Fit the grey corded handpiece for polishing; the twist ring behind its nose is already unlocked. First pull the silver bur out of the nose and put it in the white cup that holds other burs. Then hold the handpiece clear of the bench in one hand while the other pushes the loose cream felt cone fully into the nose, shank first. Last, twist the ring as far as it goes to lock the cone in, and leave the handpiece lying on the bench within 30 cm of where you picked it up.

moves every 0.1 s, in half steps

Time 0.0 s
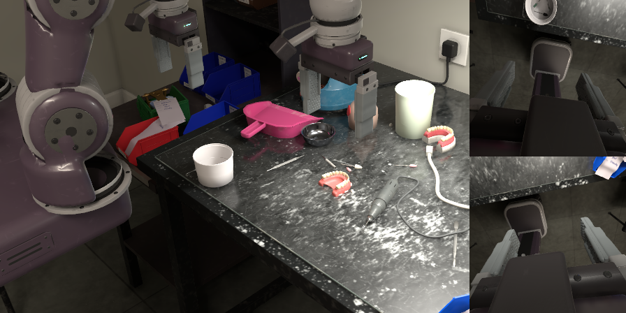C533 R532629461501600500564500423094e478531440 L464641533500600500564500423094e421533515

R497498500 L497498500
R497500500 L497502500
R498508499e500510500 L498510499e502510501
R498518499e500522500 L498518499e500522500
R497528500e500532500 L497528500e498532499
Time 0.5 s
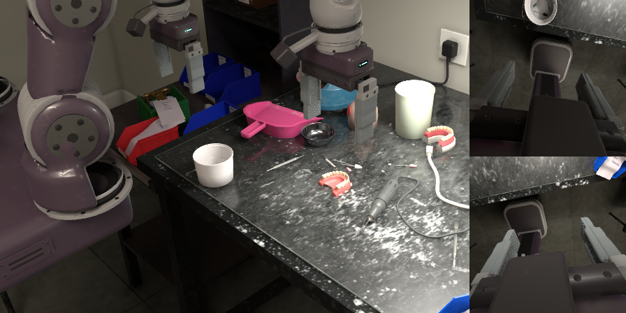C533 R532632461501600500564500423094e479533440 L465645532499600500564500423094e421535515

R497536500e500538500 L497536500e500538500
R497544500e502544501 L497546500e503544503
R498550499e504546501 L498550499e506546502
R498548499e504544501 L498548499e504546501
R497542500e502542501 L497542500e500542500
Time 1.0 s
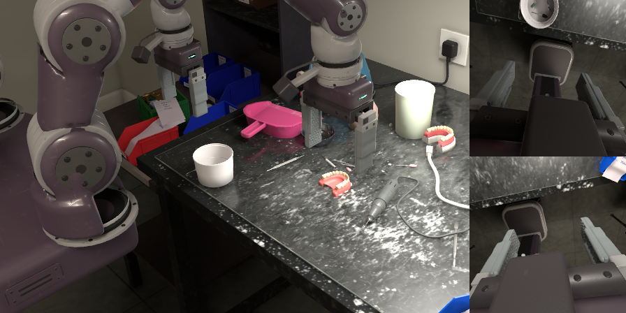C533 R532645461501600500564500423094e479545440 L465658532499600500564500423094e422547515

R496538499e500542500 L497538500e498540499
R496538499e500542500 L497538500e500542500
R497540500e502542501 L498540499e500542500
R497538500e500542500 L498538499e500540500
R498540499e500542500 L498540499e500542500
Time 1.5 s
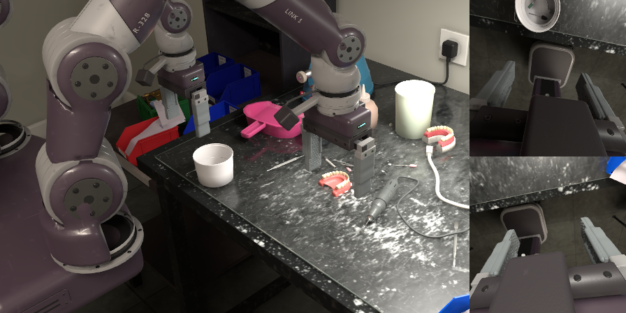C533 R531656461501600500564500423094e479556440 L464669532499600500564500423094e422558515

R498540499e502542501 L497542500e500542500
R497538500e500542500 L497538500e500540500
R497538500e500542500 L497538500e500540500
R498540499e500542500 L498540499e500542500
R498540499e500542500 L498540499e500542500
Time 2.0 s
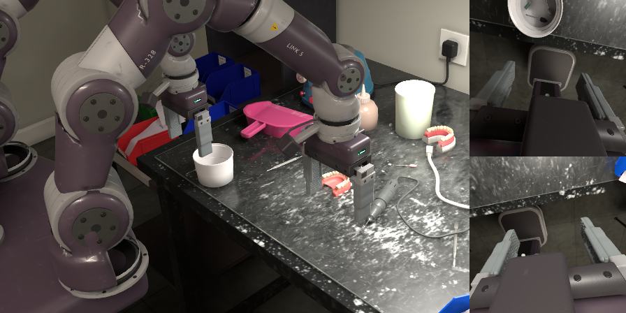C533 R532667461501600500564500423094e479568440 L464679532499600500564500423094e422570515

R497538500e500542500 L497538500e500542500
R497538500e500540500 L497540500e500542500
R497538500e500542500 L497540500e500542500
R498540499e500542500 L498540499e500542500
R498540499e500542500 L498538499e500542500
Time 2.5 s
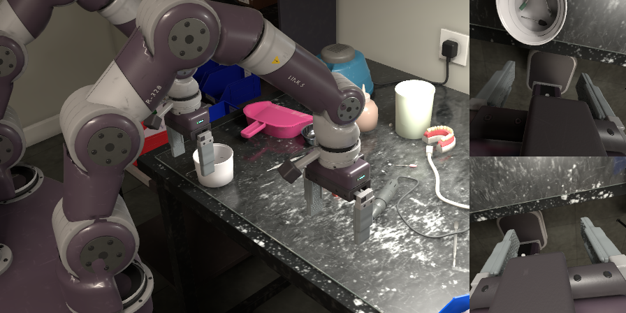C533 R531679461501600500564500423094e479579440 L464692532499600500564500423094e422581515

R498538499e500540500 L498536499e498540499
R497530500e497538500 L497532500e496538499
R497522500e496532499 L497524500e496530499
R497512500e497518500 L497512500e498518499
L498504499
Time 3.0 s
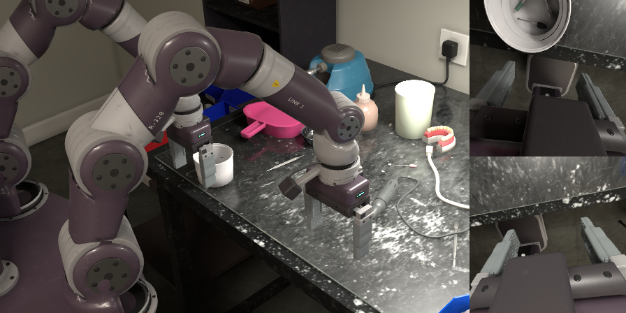C533 R531686461501600500564500423094e478588440 L464698533499600500564500423094e421590515

hold
hold
hold
L524486496503504493460
R502498504501500498460 L547472492506512487460
R516500525503496497460 L547472492509528482460
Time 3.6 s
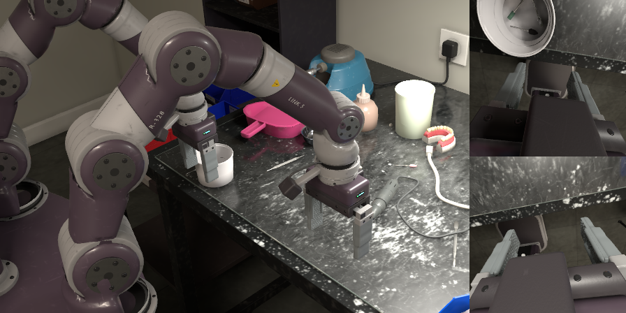C533 R532686461501600500564500423089e479588440 L470695532504600502560499420054e421589513

R534502553507492495461 L535480495513544477476
R553496578510486490500 L527486498517556475500
R565490595514482486500 L524490499520560475500
R569490606517480485500 L521490499523560478500
R568494611520478485500 L518490499526558480500
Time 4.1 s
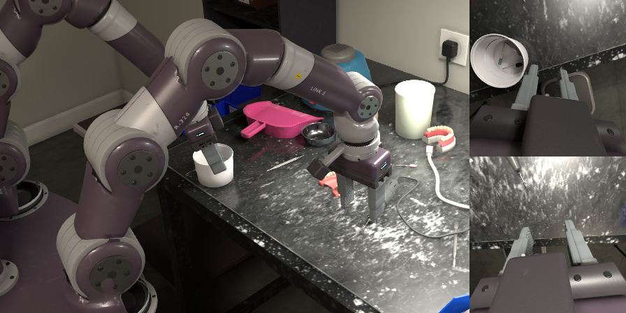C533 R546684482509599510574501432050e487595448 L478692531528595510514506401030e416587510

R564502615519476482500 L520492501529558483500
R555516616518478484500 L518494499531556484500
R542536608514486488500 L520492501534556483500
R529554592509492492500 L520492503535556485500
R516558564507496495500 L523492500535556485500
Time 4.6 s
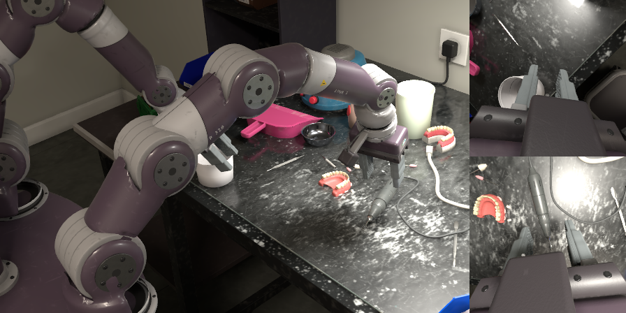C533 R560692512516596524584500445050e497611462 L484690531550585516465537414030e414586509

R507552533 L524494499532556482500
R500530513 L528492497528556478500
R497510503 L531492497523556475500
L533494493517556475500
L535496495510552478500
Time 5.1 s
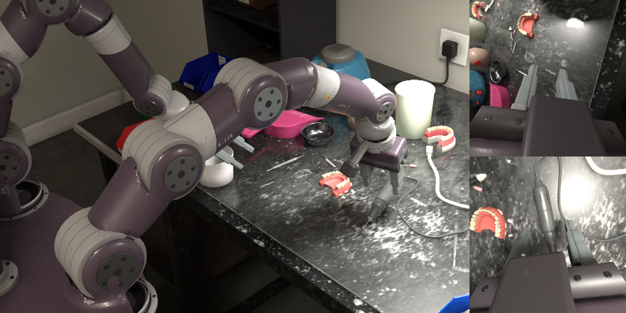C533 R561699516517595526584500445050e499617465 L493689530572570502439564453030e418589515

L541494497505534484500
L544492499504516488500
L530494498
L510496500
hold
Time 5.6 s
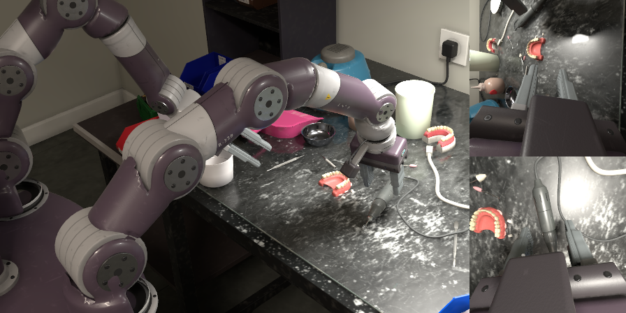C533 R561699516517595526584500445050e499617465 L501688529577563491438571466030e423593518

hold
hold
hold
R498496499 L497498500
hold
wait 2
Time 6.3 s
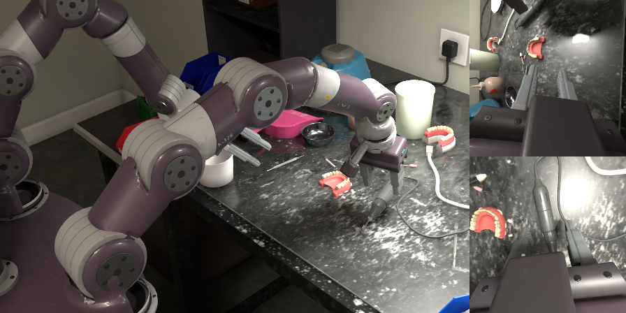C533 R561699516517595526584500445050e499616465 L501688530577563492438571466030e423593519

R506512518498496499490
R514526537498494499500
R512534530500494500500
R503534512
R499530502 L497496497
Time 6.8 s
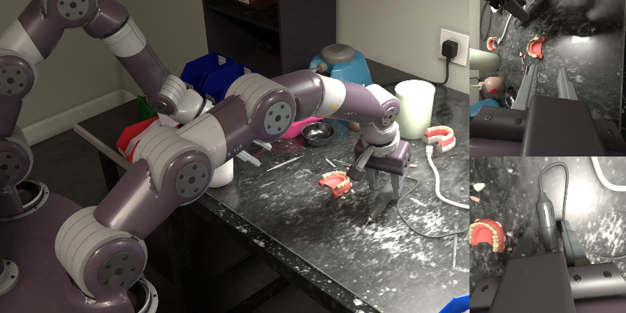C533 R563706521515595526586500449040e502625468 L501688530577563492438571466030e423593519

R497524500
R498514499
hold
hold
R497498500500500500460
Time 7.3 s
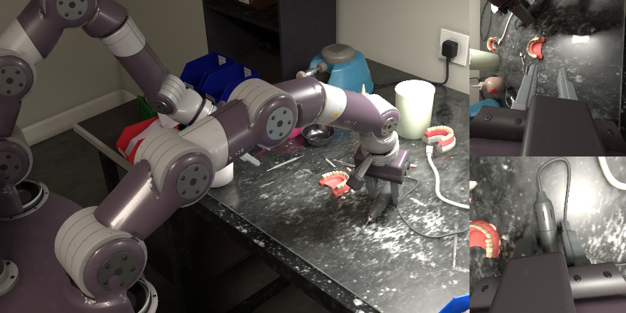C533 R563710521516595526586500449040e502627469 L501687530577563492438571466030e423592518

hold
hold
hold
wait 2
R498476499
R494454498 L503498497501502498496
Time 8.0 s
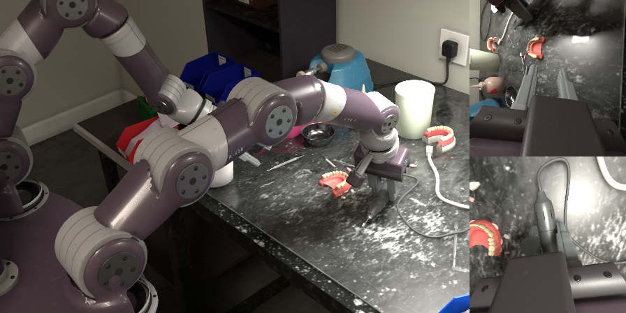C533 R563709522516595526586500449026e502627469 L501688530577563492438571466030e423592518

R480436497502500501500 L519492479503512493500
R463430496505498504500 L540486460504522485500
R445438495507498508500 L558480447506534479500
R434454493507498511500 L570476435508546473500
R444466493505496509500 L571474434511552468500
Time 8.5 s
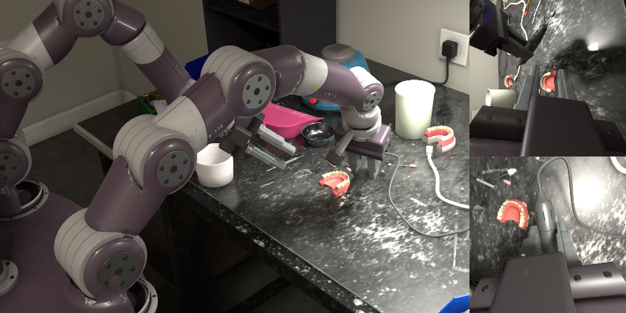C533 R552694520511595531586506450026e495611465 L514684519581552475443581484026e429597518

R460472496 L567474433510554465500
R477484497502498504500 L560478438509552466500
L553482440509550466500
L540490453507540472500
L529496467505530481500
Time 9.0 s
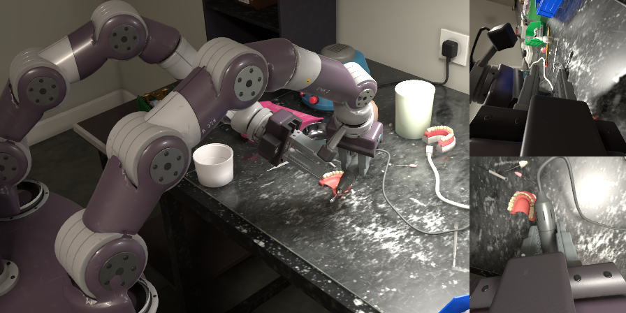C533 R547690520508594532587509451026e492607463 L531680502574532440470594514026e442610521

R497494500 L512498482503516490500
hold
L497496497500502497500
hold
hold
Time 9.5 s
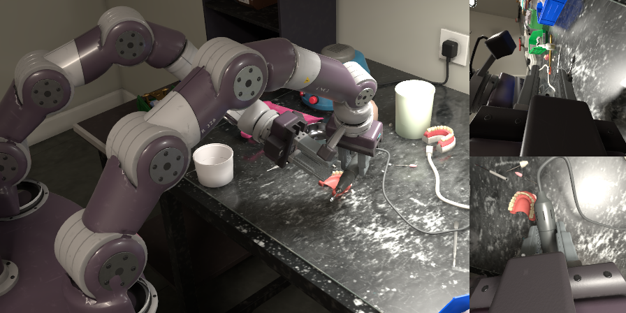C533 R547690520508594532587509451026e492607463 L532679501571530437474595516026e444613521

L494512501
L492526501
L489534501
L489538501
L490534500
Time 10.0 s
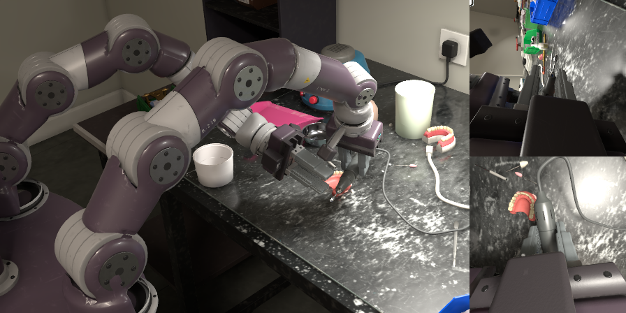C533 R547690520508594532587509451026e492607463 L530688501571530437474595516026e446617522

L492526501
L494512501
hold
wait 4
L496496499
hold
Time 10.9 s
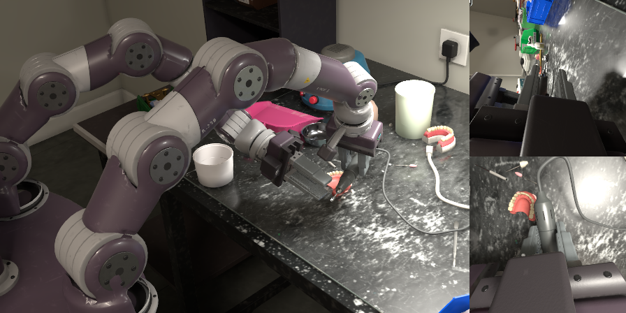C533 R547690520508594532587509451026e492607463 L529690501572530437474595516026e447619523

hold
L498498499
L500498497500500500496
L502500491
L505502484
L507502475
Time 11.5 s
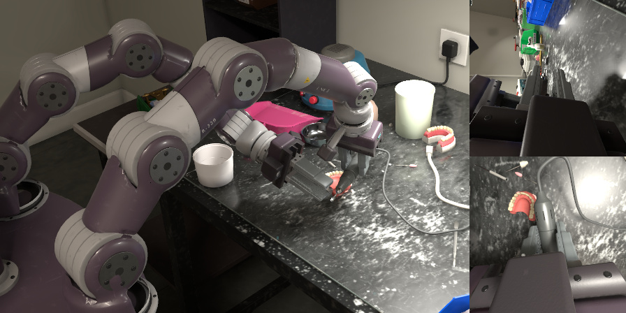C533 R547690520508594532587509451026e492607463 L530690500572530437474595516022e447620522

L509504469497498500500
L511504470
L508504473
L505502481500500500500
L503500487
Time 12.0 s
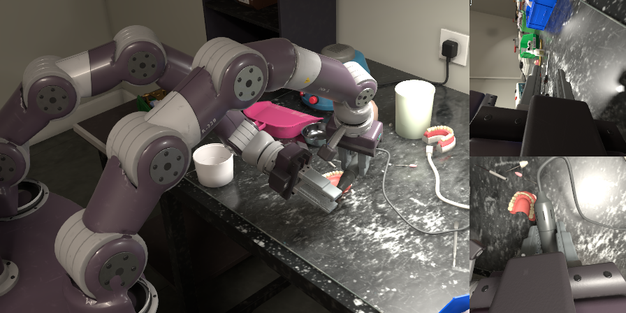C533 R547690520508594532587509451026e492607463 L533692492572530437474595515022e449621518

L501498493
hold
hold
L497496500500500500478
hold
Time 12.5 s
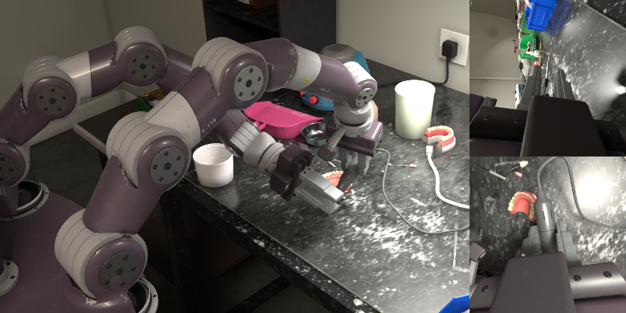C533 R547690520508594532587509451026e492607463 L534692491572530437473595515007e450621517

hold
hold
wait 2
L492498488
L483498476
L481498469
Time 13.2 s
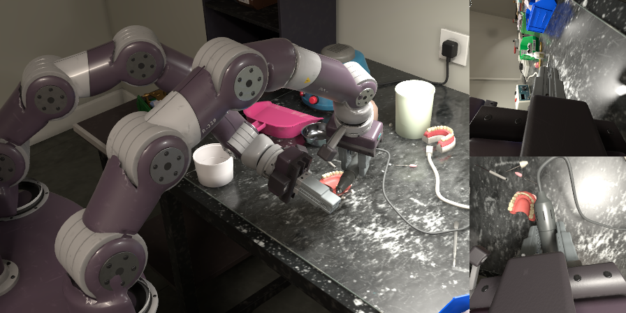C533 R547690520508594532587510451026e492607463 L532692489572530437473595515004e449620516

L481498472
L473496489500496503500
L468492508502488510500
L465492528512476514500
L462490541520464516500
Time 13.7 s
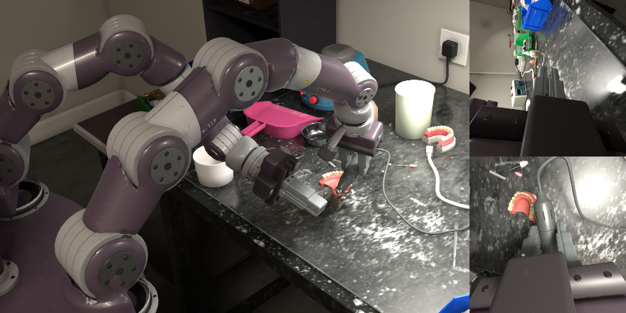C533 R547690520508594532587510451026e492607463 L525691489576536446466593515004e444612512

Re502504501 L456492555531458519500e453428475
L450490565537458522500
L446490574540462527500
L440492578539464531500
L435490581530464537500
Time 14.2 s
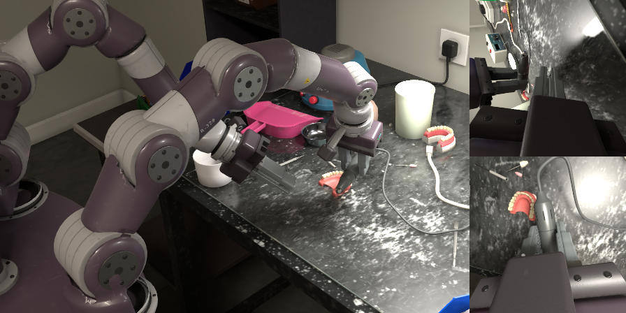C533 R547690520508594532587510451026e492607463 L514689504578560486444579526004e429595506

L435490578520468539500
L449492557509476530500
L470494535501484518500
L479494527499488514500
L481494523498490512500
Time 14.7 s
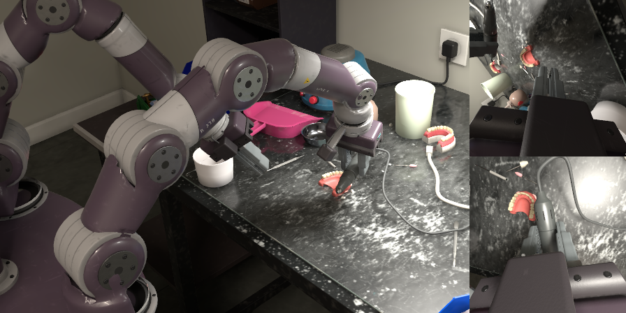C533 R547690520508594532587509451026e492607463 L501688520560580510420558518004e422589506

L481494523497490510500
L479496527498488512500
L476496527497488513500
L463494540488480521500
L445494559481468531500
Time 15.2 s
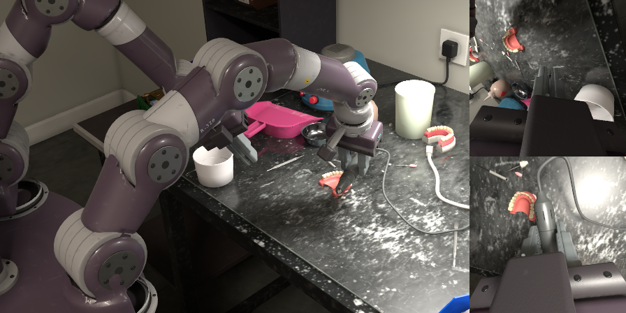C533 R547690520508594533587509451026e492607463 L494687528547587513412547505004e421586509

L438494568478460534500
L435494571480458538500
L439496564482462539500
L445500556483466537500
L456508542485474532500
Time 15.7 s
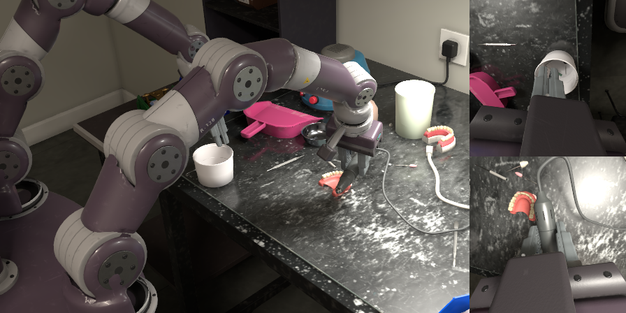C533 R547690520508594532587509451026e492607463 L478686545512599505407513466004e421587518

L469512529488484524500
L483508515494492513500
L493502505
R497496497
hold
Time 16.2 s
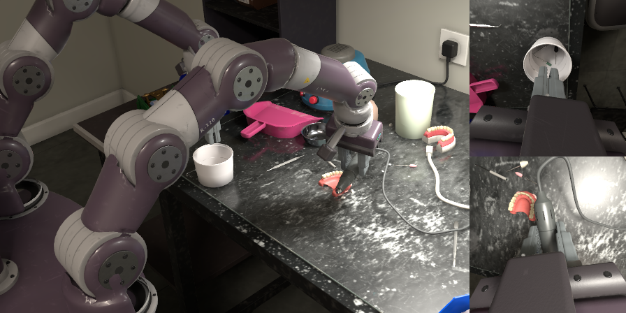C533 R547690520508594532587509451026e492607463 L475688549500600500409500459004e424591522

L498500499
L497516497
L495532496
L497546497502500501500
L497554497
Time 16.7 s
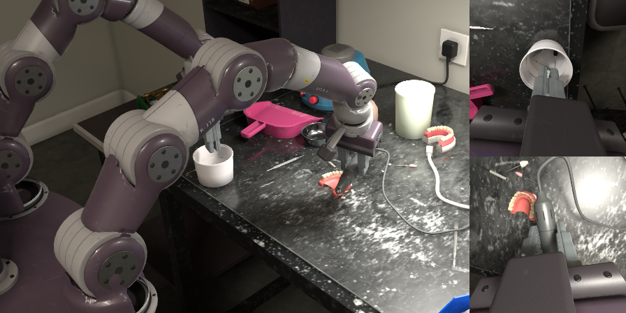C533 R547690520508594532587509451026e492607463 L474693549500600500409500459004e427593523

L498556499
L498552499
L498540499
L498528499
L497514500
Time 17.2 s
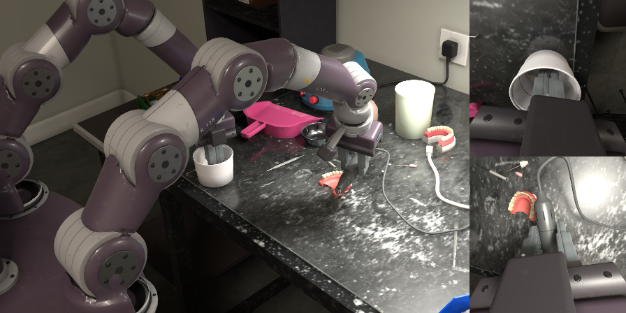C533 R547690520508594532587509451026e492607463 L474708549499600500409500459004e432599526

L497504500500500500513
hold
L498498499
hold
hold
hold
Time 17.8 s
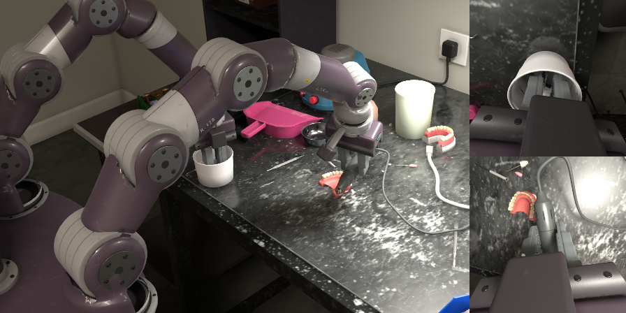C533 R547690520508594532587509451026e492607463 L474708549499600500409499459017e433600526

L498466499
L501434498498498499500
L515416497498496496500
L536416493495490493500
L574444488488478483500
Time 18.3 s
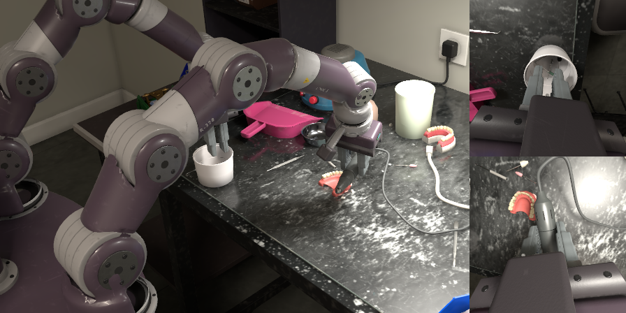C533 R547690520508594532587509451026e492607463 L477695548502600499410501457017e428593523

L605480484480468474503
L619500483477462468500
L622504482478460467500
L619506483478460467500
L619510483476460466500
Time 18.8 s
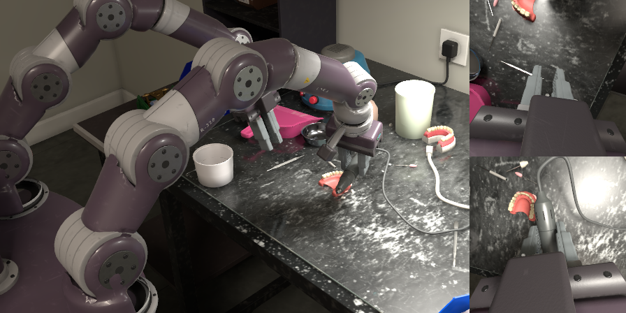C533 R547690520508594532587509451026e492607463 L506691544527595487430510429020e437603525

L619514485478458464500
L615514487478458464500
L607516488478460464500
L594518491479460465500
L569518494481466469500
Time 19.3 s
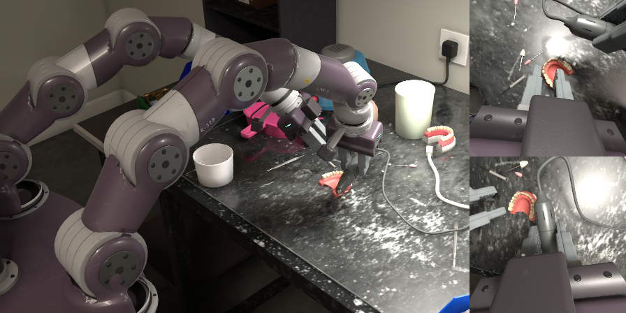C533 R547690520508594532587509451026e492607463 L539696540562577486468508406020e447617526

L542516498486474476500
L517510501493484487500
L504502501
hold
hold
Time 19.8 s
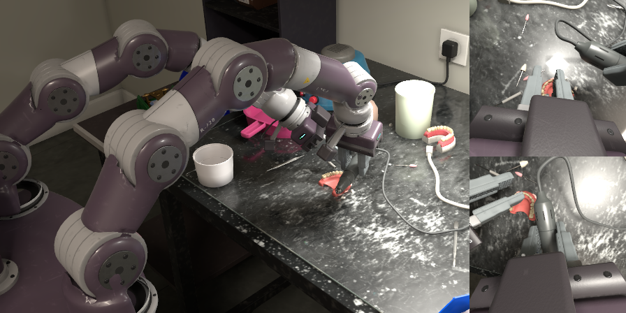C533 R547690520508594532587509451026e492607463 L545699540571570489481504402020e449621525

L501504511
L506508525
L510512536498498499500
L511512540
L511510534501498498500
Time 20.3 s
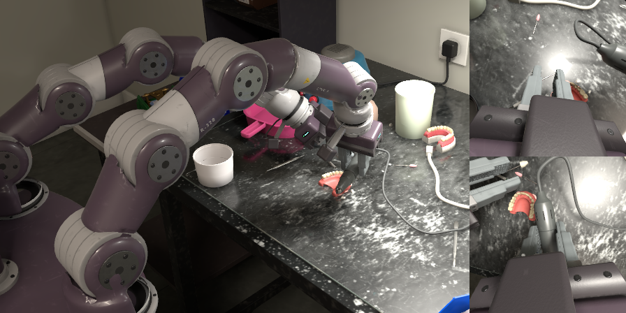C533 R547690520508594532587509451026e492607463 L548702547571569489482504402020e451627529

L507508526
L502502514
hold
hold
hold
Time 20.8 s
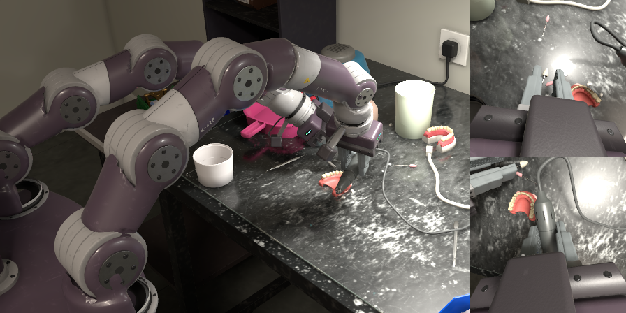C533 R547690520508594532587509451026e492607463 L549703551572569490483504402020e451631531

L511506496503502503500
L522516495505506507500
L524524496507506508500
L518524497507506508500
L508520496505504504500
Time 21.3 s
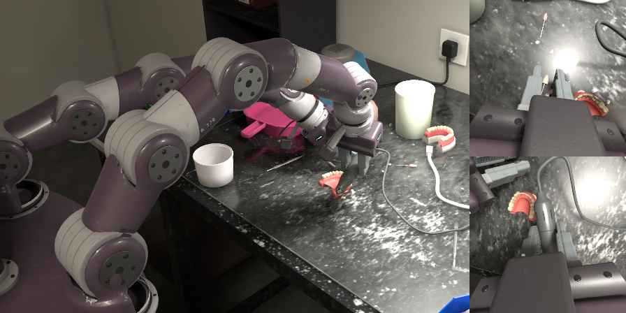C533 R547690520508594532587509451026e492607463 L554708550567574490478507403020e455642530

L501516498
L498514499
L496512499
L496506499
hold
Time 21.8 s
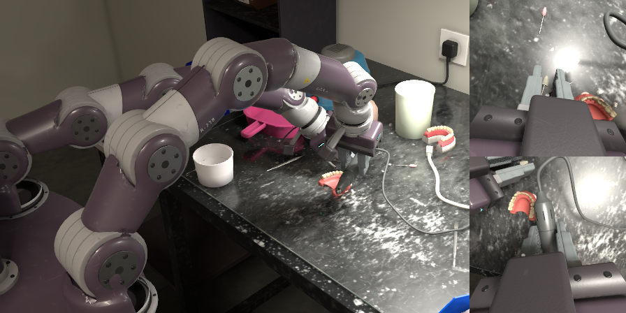C533 R547690520508594532587509451026e492607463 L555711549567574490477508403020e456645530

hold
L497502500502500501494
hold
hold
hold
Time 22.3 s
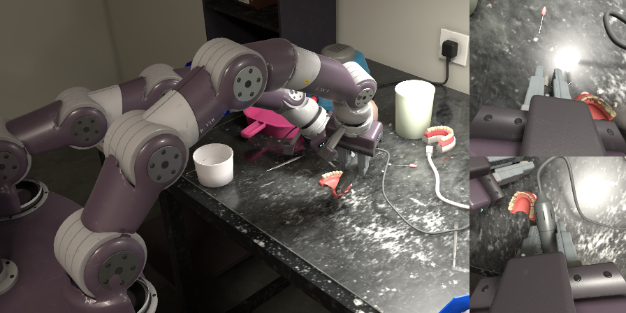C533 R547690520508594532587509451026e492607463 L555711549567574490477508403014e456646530

hold
L497502503
L499502504
hold
hold
L499502502500500500485
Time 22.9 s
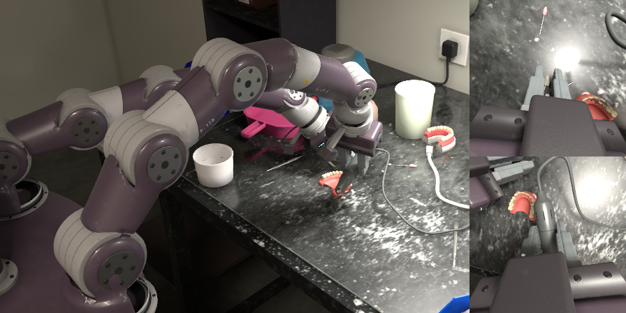C533 R547690520508594532587509451026e492607463 L555711550566574490477508403014e456647530

hold
hold
hold
L496502499
hold
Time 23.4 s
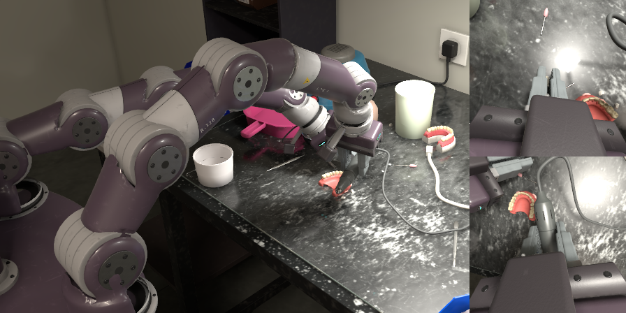C533 R547690520508594532587509451026e492607463 L555711550567574490477508403008e456647530

hold
L491482498
L484460500499498502500
L464444500497498507500
L440446498495494516500
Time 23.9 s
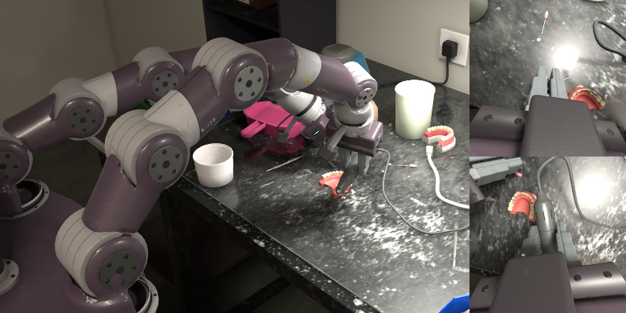C533 R547690520508594532587510451026e492607463 L552705550565575490478507403008e454637530

L428460496500482526500
L427478495508468535500
L433488495517456534500
L437492496526450526500
L441498491530450514500
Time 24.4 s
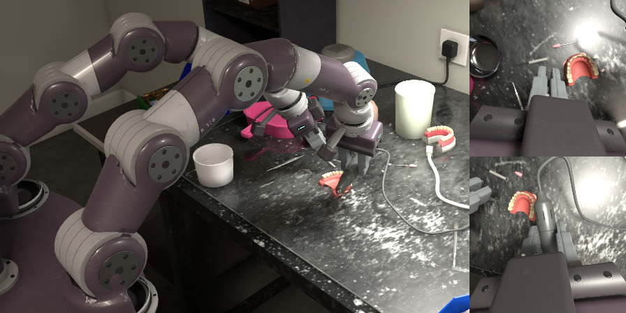C533 R547690520508594532587510451026e492607463 L532699549543588520511517402007e449616521

L444502486532454502500
L453506482528462487500
L459512475518472474500
L464520468506480467500
L471528466491486467500
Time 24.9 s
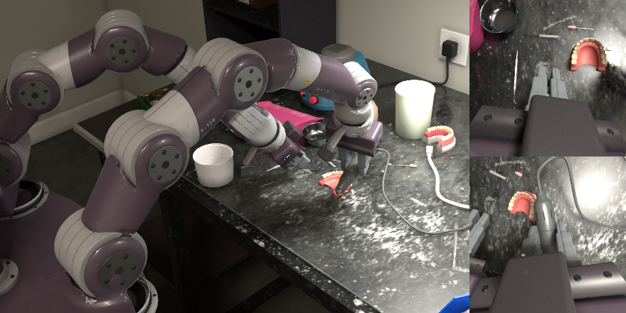C533 R547690520508594532587510451026e492607463 L521703543548575545542525413007e445610509

L478532470480490471500
Re502500501 L485530480481494479500e470534502
L492526491486496489500
L495522496
L497516497496500499500
